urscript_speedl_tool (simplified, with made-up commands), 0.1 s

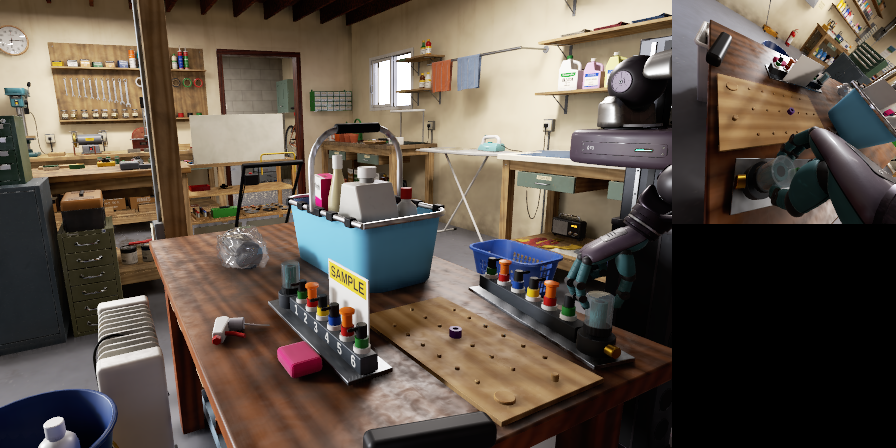R 466 329 760, 2 100 0, -96 2 26, 35, tips 15 22 124, 24 72 126, 6 72 125, -10 42 56, -22 42 51. Base. Camera 435, -1 22 97, 100 3 0

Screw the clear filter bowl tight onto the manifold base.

speedl(in_tool([0.001, -0.003, -0.001, 0.02, 0.04, 1.80]), a=5)
rq_move(200)
set_thumb([0.000, 0.000, 0.000])
set_index([0.000, 0.000, 0.000])
set_middle([0.000, 0.000, 0.000])
set_ring([0.000, 0.000, 0.000])
set_little([0.000, 0.000, 0.000])
set_base([0.000, 0.000, 0.00])
